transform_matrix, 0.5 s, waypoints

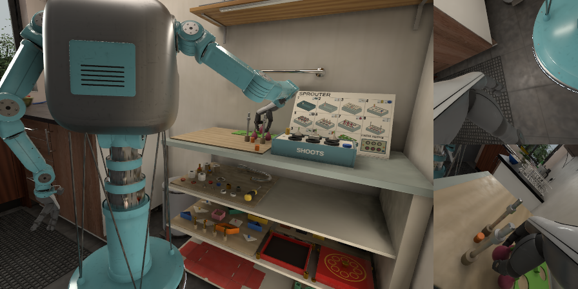R 248 -596 832, 0 0 -100, 61 79 0, 15, tips 15 26 125, 15 69 125, 6 43 67. L 28 340 444, -54 17 -83, -84 -1 54, 96, tips 15 12 123, 21 -106 124, 4 -106 125. Base. Camera -840 -263 1007, 97 -9 -23, -9 -100 4
right matrix: -0.790 0.613 0.002 0.248 0.613 0.790 -0.002 -0.596 -0.003 -0.001 -1.000 0.832; gripper: 0.015; thumb: 0.015 0.026 0.125; index: 0.015 0.069 0.125; middle: 0.006 0.043 0.067
left matrix: -0.082 -0.840 -0.537 0.028 -0.986 -0.011 0.167 0.340 -0.146 0.543 -0.827 0.444; gripper: 0.096; thumb: 0.015 0.012 0.123; index: 0.021 -0.106 0.124; middle: 0.004 -0.106 0.125
base: 0.000 0.000 0.000

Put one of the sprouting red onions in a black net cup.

right matrix: -0.634 0.773 0.002 0.220 0.773 0.634 -0.003 -0.616 -0.004 0.000 -1.000 0.945; gripper: 0.001; thumb: 0.015 0.032 0.124; index: 0.015 0.064 0.124
left matrix: -0.082 -0.839 -0.537 0.028 -0.986 -0.011 0.167 0.340 -0.146 0.543 -0.827 0.444
